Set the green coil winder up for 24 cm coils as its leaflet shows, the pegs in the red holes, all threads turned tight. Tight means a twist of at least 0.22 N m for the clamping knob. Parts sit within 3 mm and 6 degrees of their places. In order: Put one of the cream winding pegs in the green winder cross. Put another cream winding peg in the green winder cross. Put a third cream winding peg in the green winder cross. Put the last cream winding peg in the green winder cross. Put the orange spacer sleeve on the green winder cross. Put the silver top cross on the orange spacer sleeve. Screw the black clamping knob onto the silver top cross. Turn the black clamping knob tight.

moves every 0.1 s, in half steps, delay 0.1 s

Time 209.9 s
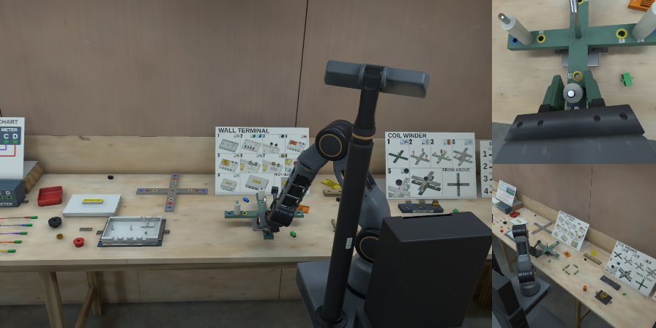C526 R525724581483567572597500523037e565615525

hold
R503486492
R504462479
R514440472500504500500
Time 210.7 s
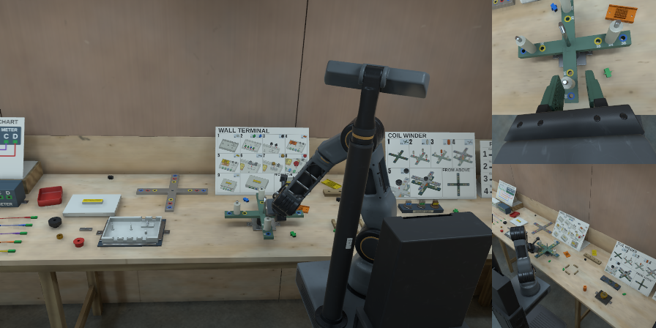C526 R535706579491568573599501511037e583605514

R580452559497522500500
R581454555497522500500
R587458552499524501500
R593466549499524501514
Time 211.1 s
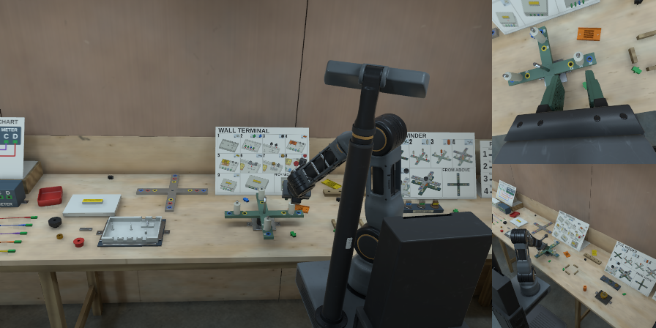C526 R553696591503569572600502494037e594603510

R596474543497524500500
R600482539497524500500
R604492535497524500500
R609498528497524500500
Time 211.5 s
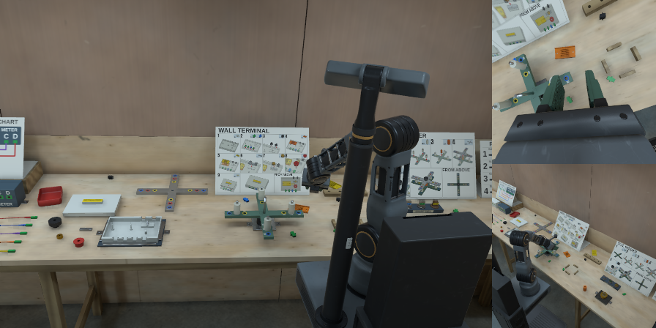C526 R574693599514571569597503477044e598603508

R610500521499524499500
R610500515499524499500
R610500510497524500500
R610500501497524500500
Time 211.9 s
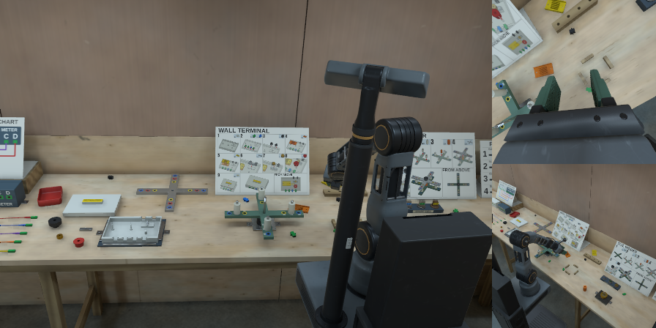C526 R594693603524572565593503463051e599603507

R612500494497524500500
R610506490497524500500
R608512484497524500500
R605524479497524500500
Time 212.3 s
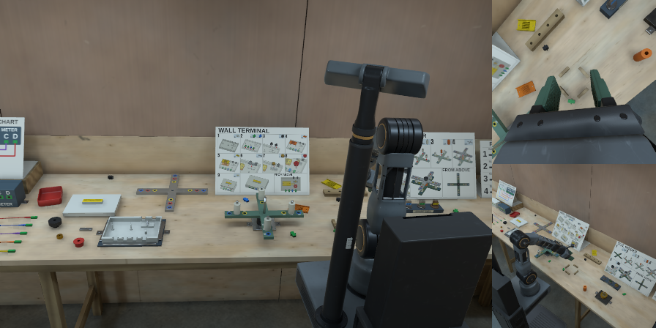C526 R618693602534574558585503447051e600603507

R599536473497524500500
R592548468497524500500
R584556466497524500500
R580564464497522500500
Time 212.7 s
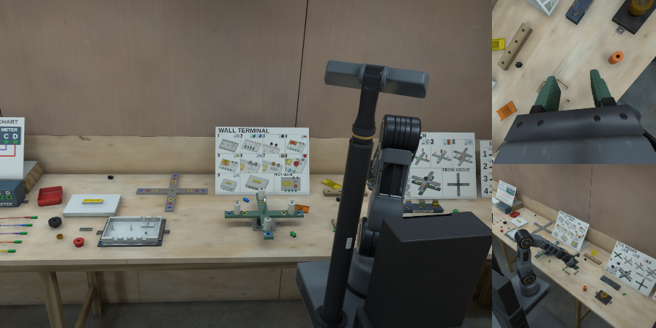C526 R641703595544575549573502432051e604603515

R577570461497522500500
R573570463497524500500
R568566464499522499500
R558558468499518499500
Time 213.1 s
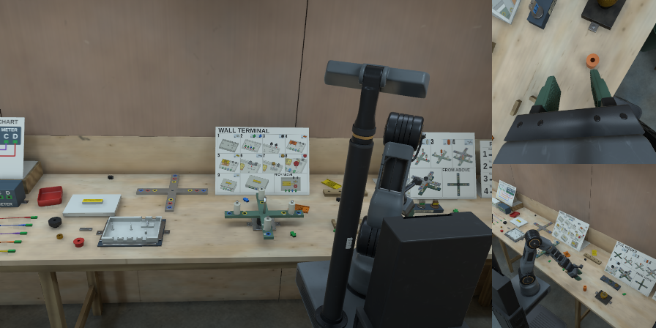C526 R655716588550576541563501422051e610606524

R544544476499514501500
R527526485499510501500
hold
hold
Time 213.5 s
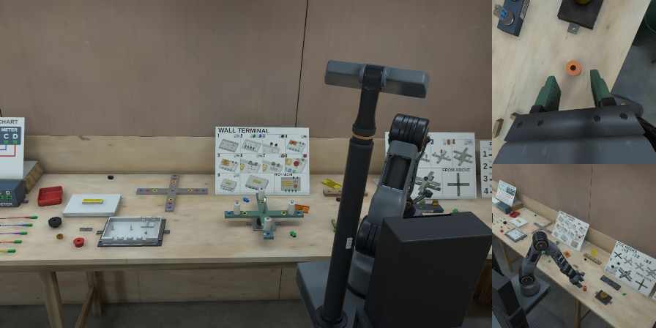C526 R663724584553577536555500417051e617610532

R500500500
hold
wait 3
R513520510
R527540522
